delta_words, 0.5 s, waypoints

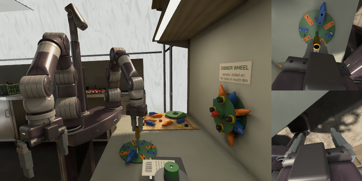R -277 256 370, 0 100 -1, -43 0 -91, 94. L -4 284 628, 0 100 0, -92 0 39, 23. Base. Camera 403, -1 15 99, 100 4 0

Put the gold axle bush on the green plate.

R right 0 L down 38 tipaway 0 close 23
